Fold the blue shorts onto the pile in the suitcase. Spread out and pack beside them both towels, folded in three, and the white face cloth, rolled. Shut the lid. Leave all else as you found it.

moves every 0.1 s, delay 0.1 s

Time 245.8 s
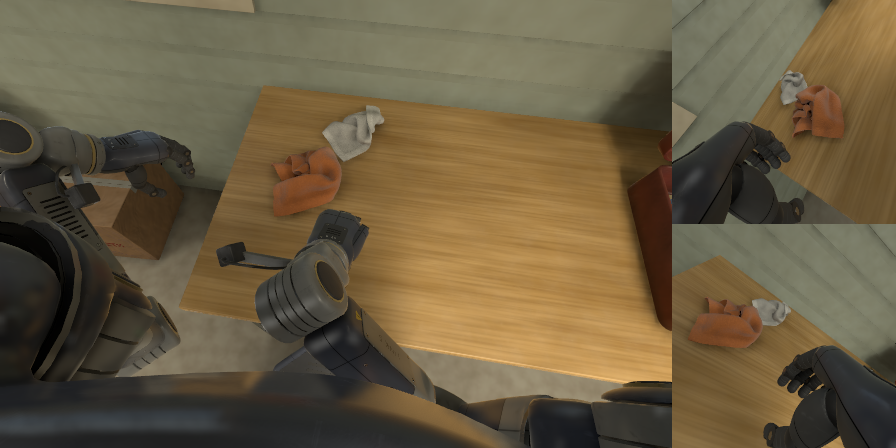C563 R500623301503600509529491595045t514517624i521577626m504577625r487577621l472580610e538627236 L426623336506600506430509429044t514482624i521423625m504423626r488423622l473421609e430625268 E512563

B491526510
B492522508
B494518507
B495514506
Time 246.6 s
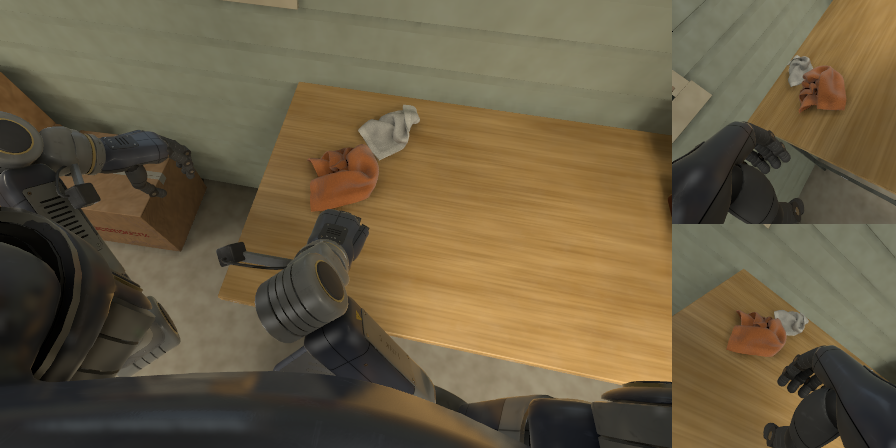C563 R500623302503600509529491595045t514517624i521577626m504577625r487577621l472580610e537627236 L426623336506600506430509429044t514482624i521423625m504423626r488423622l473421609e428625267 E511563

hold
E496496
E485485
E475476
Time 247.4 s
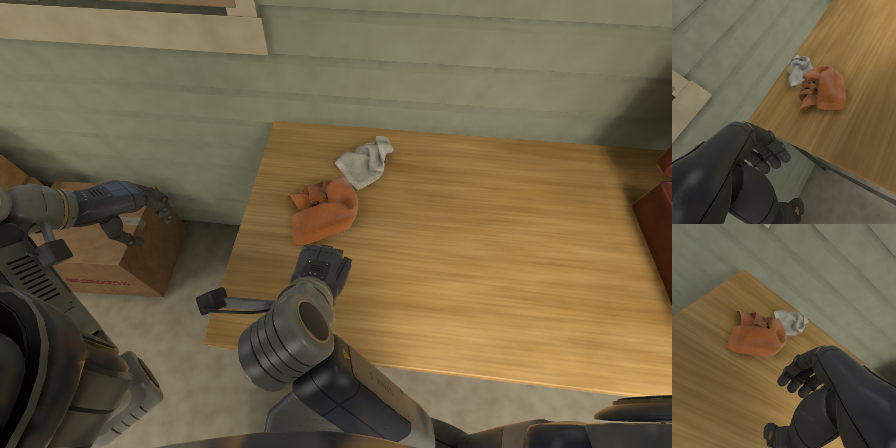C557 R493625299502600509520491598045t514517624i521577626m504577625r487577621l472580610e536629238 L416624327505600507437509423044t514482624i521423625m504423626r488423622l473421609e424626258 E506558

hold
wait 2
R505500502 L506500501500498500500
R509499504 L512501503500496500500
R511499506501500500500 L515502505499495501500
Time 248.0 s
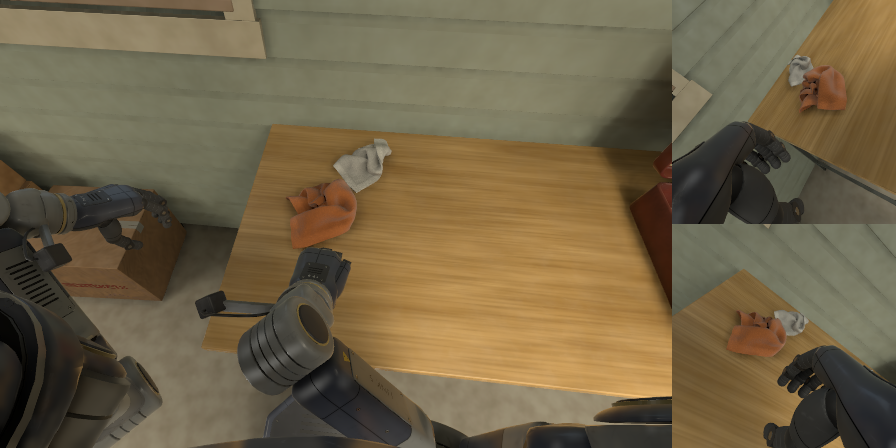C557 R493625300502600509519491598045t514517624i521577626m504577625r487577621l472580610e536629238 L417625327505600507438509422044t514482624i521423625m504423626r488423622l473421609e425626258 E506557

R512500507 L516502506499494501500
R512500507 L517502506499494500500
R512500507501500500500r500501500 L518503506499494500500
R514499508 L519503506499493501500
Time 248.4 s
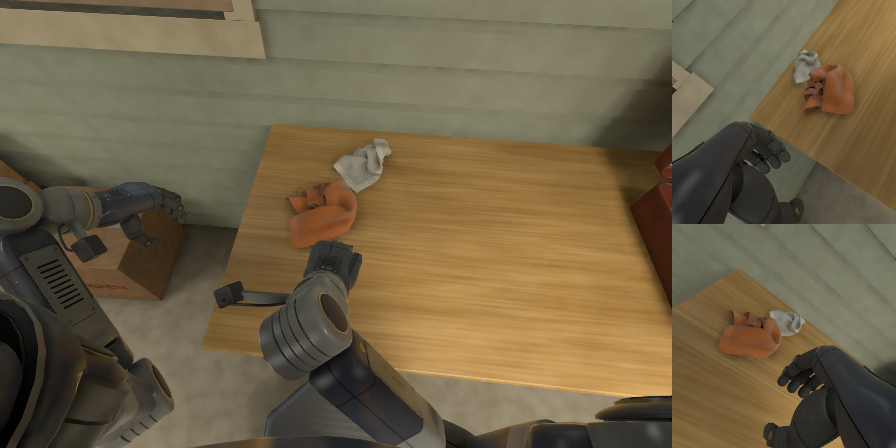C557 R498625303502600509519490598045t514517624i521577626m504577625r487577621l472580610e538629239 L423626329504600506445507417044t514482624i521423625m504423626r488423622l473421609e429628257 E506557

R515499509501500500500 L520503507499492501500m500501500r500501500
R516500509501500500500 L521503508499492501500
R517500510t501499500i500501500m500501500l500501500 L521504508499492501500
R517500510501500500500 L522504508499491500500
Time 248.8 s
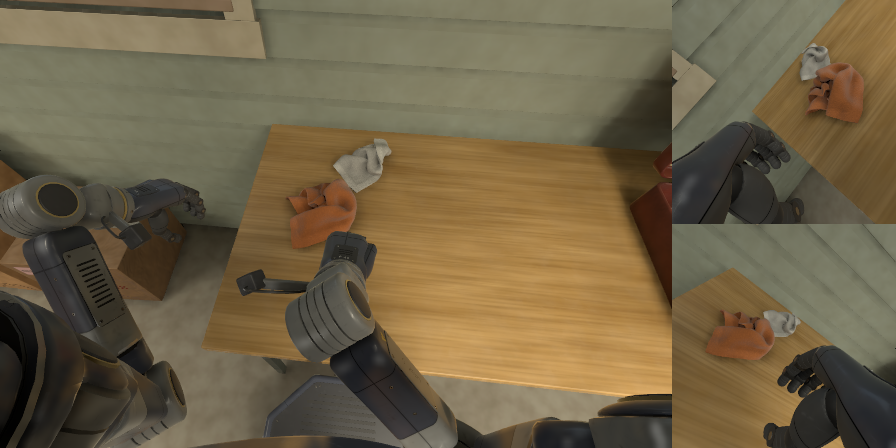C557 R504625307502599511519489598045t514517624i521577626m504577625r487578621l472580610e541630239 L431627333502600504455505411044t514482624i521423625m504424626r488423622l473421609e434629257 E506557

R518499510502500500500t500499500 L522504507499491500500i500501500
R519499510 L521504507499491501500
R519499510501500500500t500499500i500501500r500501500 L521505507499490501500
R519500510501500499500 L520505507499490501500
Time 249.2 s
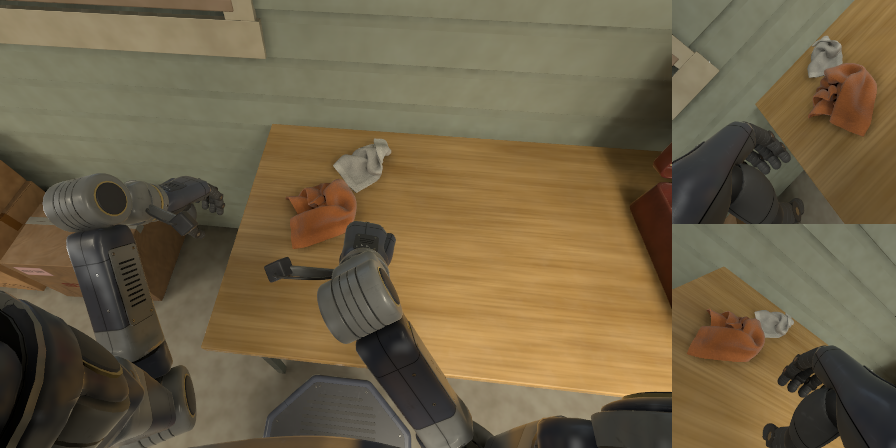C557 R512625313502599512519487597047t515516624i521578626m504578625r487578621l472580610e545631239 L441630337501600502469502405043t514482624i521424625m504424626r488423622l473421609e438630256 E506557

R520500509502500499500m500501500l500501500 L519505506499490501500
R521499509 L518505506499489500500
R521499509 L517505505500489500500
R521500509502500500500 L516506505500489500500
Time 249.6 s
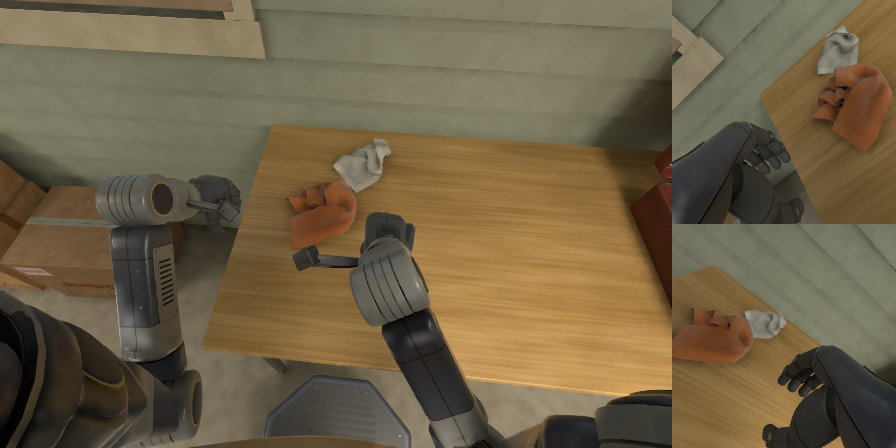C557 R520625317503599514519486597048t515515624i521578626m504579625r487579621l472581610e548631239 L449632340500600500483500401043t514482624i521424625m504424626r488423622l473421609e440631256 E506557

R522500508t500499500i500501500r500501500 L516506505500488500500
R522500507 L516505505500488500500
R522499507502500500500t500499500m500501500l500501500 L516504504500488500500
R522499506503498500500 L516504504500488500500
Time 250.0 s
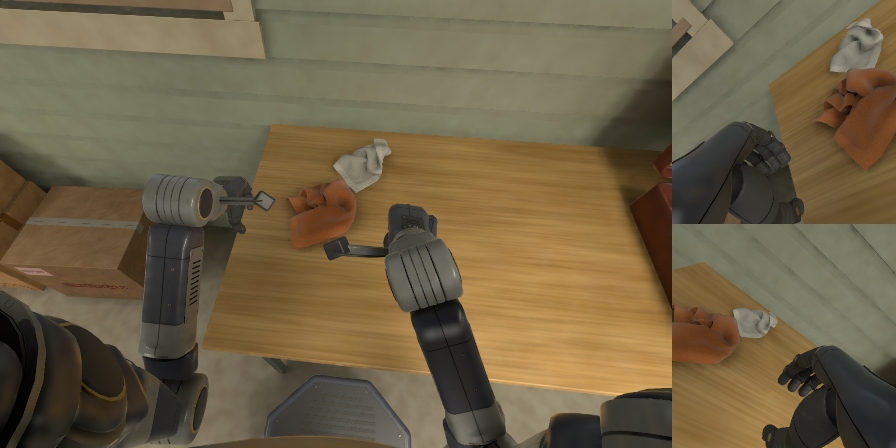C557 R530625322503599516518484597049t515515624i521579626m504579625r487580621l472581610e552631237 L456635342500600500503500400043t514482624i521424625m504424626r488423622l473421609e441631257 E506557

R522500505503495500500t500499500 L515504505501488500500
R522500505503494500500 L515504505501488500500
R522500505503493500500i500501500r500501500 L514505504500488500500
R522500504504492501500 L514505504500488500500e494497516
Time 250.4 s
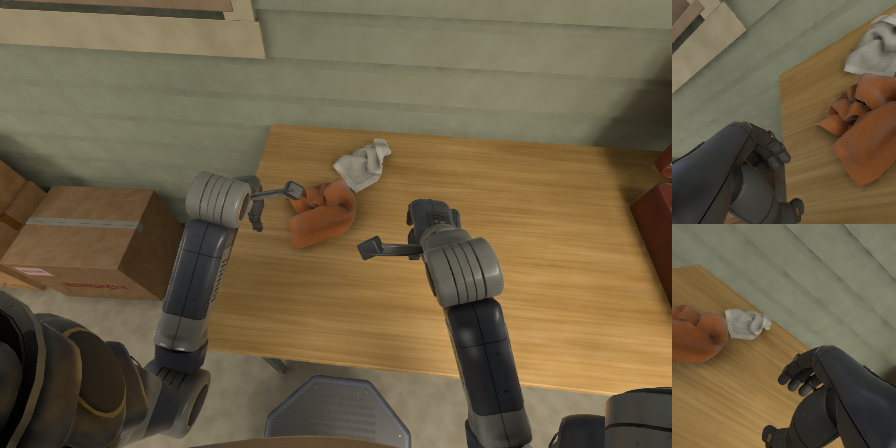C557 R539625324502598520513480597050t515514624i521579626m504580625r487580621l472582610e557631235 L462637345500600500519500402043t514482624i521424625m504424626r488423622l473421609e440630260 E506557

R522500504504492501500 L513505504500488500500
R522499504504492500500e512497490 L512505503500488500500
R521499504504492500500t500499500m500501500l500501500 L511505503500488500500
R520500503504492501500 L511505503500489500500
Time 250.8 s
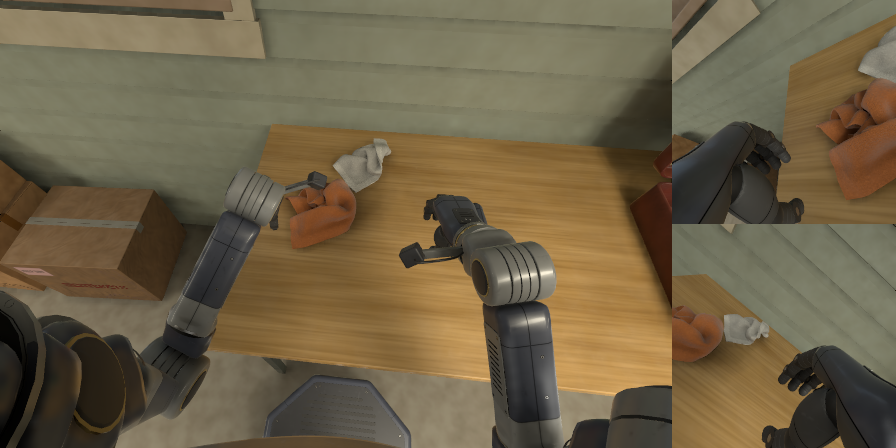C557 R549625327498597526499474597051t515514624i521580626m504580625r487581621l472582610e564630229 L468640347500600500539500408043t514482624i521424625m504424626r488423622l473421609e439628269 E506557

R521500503503493501500 L510506502500489500500
R520499503503493500500 L509507502500489500500
R519499502504493500500i500501500r500501500 L508507502500489500500
R518500502504493501500 L507507501500490499500
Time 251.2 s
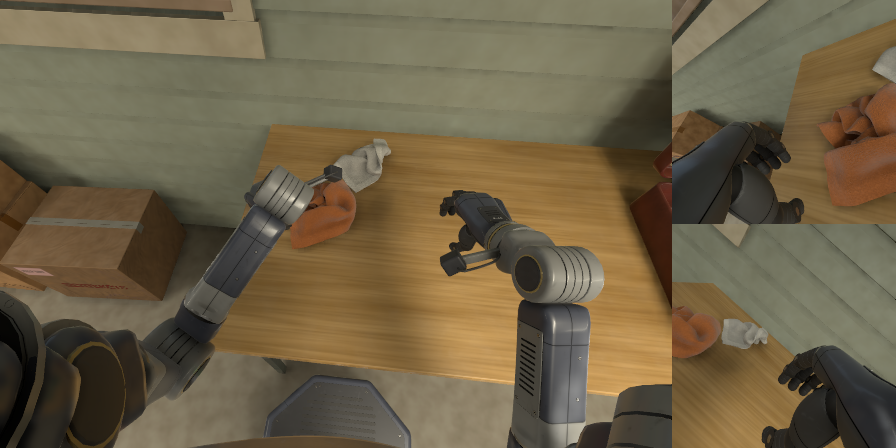C557 R558625329494595530488470595052t515513624i521580626m504580625r487581621l472583610e563630227 L472643348499600500554500416043t514482624i521424625m504424626r488423622l473421609e440627274 E506557

R518500502503494501500 L507508500500490500500
R517500501503494500500 L506508500500490500500
R516500500503494500500t500499500m500501500l500501500 L505508500500491500500
R516500500502494500500 L504508500500491500500
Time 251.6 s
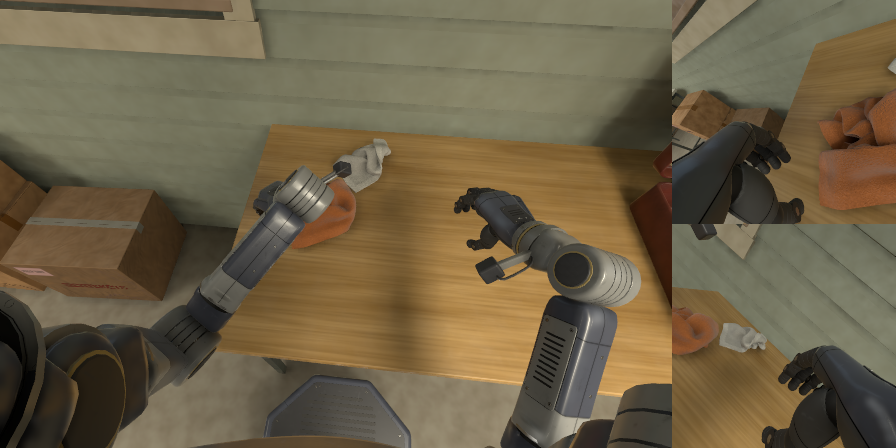C557 R565625330491594533480466592052t515513624i521581626m504580625r487581621l472583610e558631230 L475646349500600500565500424043t514482624i521424625m504424626r488423622l473421609e442626277 E506557

R514500500502494500500 L504508500500491500500
R512500500502494500500 L503509499500492500500
R513500499502495500500i500501500r500501500 L503511498500493500500
R513499499502495500500 L503514498500493500500
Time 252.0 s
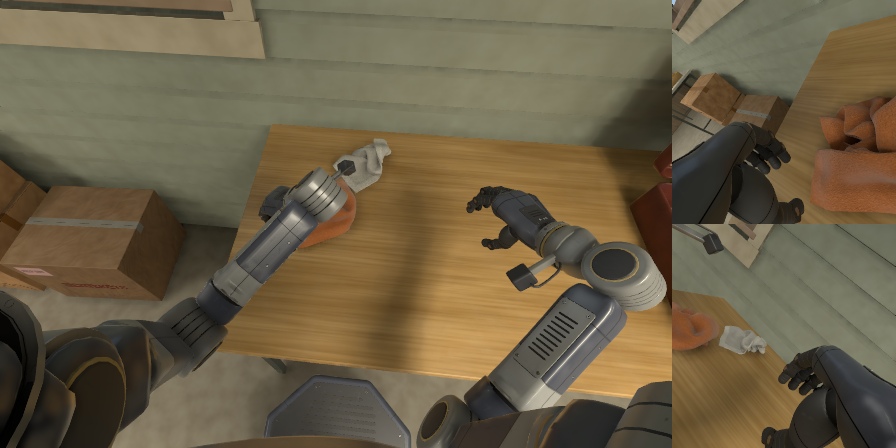C557 R572625330487592536472462588054t515512624i521581626m504581625r487581621l472584610e542630249 L477651349499600500576501435043t514482624i521424625m504424626r488423622l473421609e445625279 E506557

R512500499502495500500 L502516499500493499500
R511500499502496500500 L501518499500494499500
R509499499502496500500 L501518499500494500500
R508499499501497500500 L501517499500495500500
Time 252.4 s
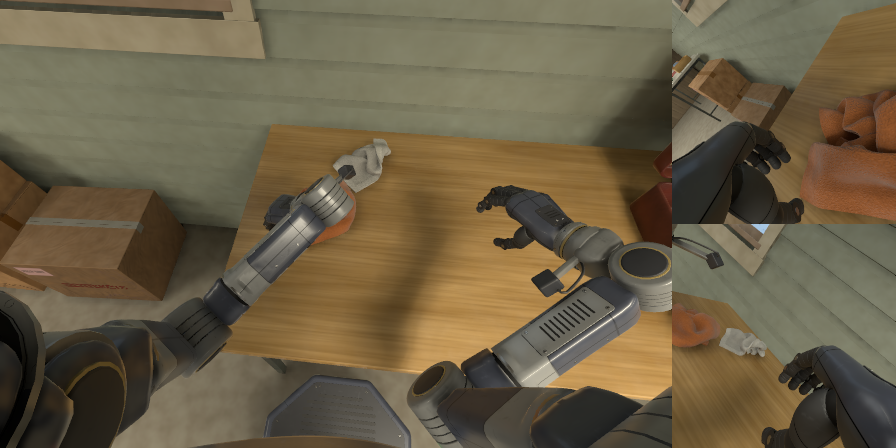C557 R577625330485591538466459585054t515512624i521582626m504581625r487582621l472584610e542628256 L478657349500600500581500442043t514482624i521424625m504424626r488423622l473421609e446626279 E506557

R508500498501497500500 L501514499500496500500
R505500498 L500509499500497500500
hold
hold
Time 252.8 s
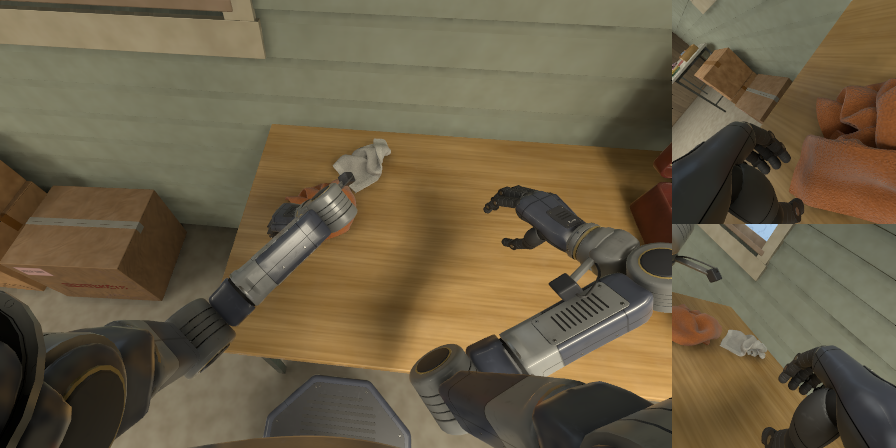C557 R580625330483591538463458583054t515512624i521582626m504581625r487582621l472584610e543627262 L478664348500600500585500447043t514482624i521424625m504424626r488423622l473421609e447626279 E506557

hold
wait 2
R498499500 L498499499
hold
R498499499
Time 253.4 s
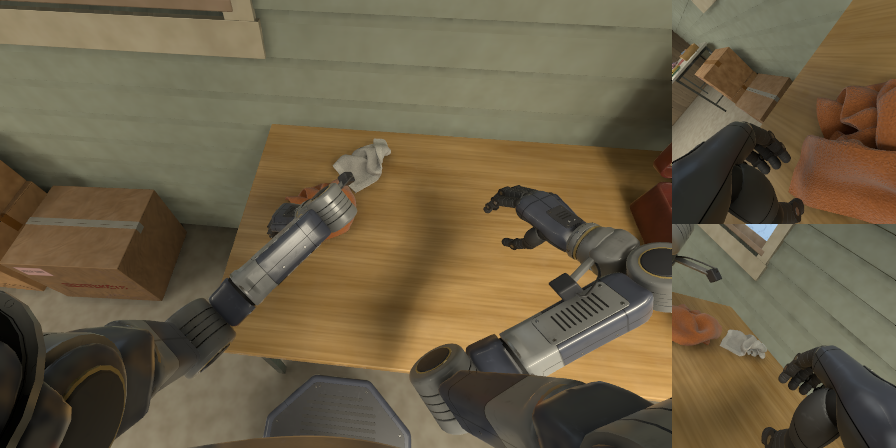C557 R580625330483591538463458583054t515512624i521582626m504581625r487582621l472584610e543627262 L478663349500600500585500447043t514482624i521424625m504424626r488423622l473421609e447626279 E506557

hold
hold
L500502499
L500505499i500499500
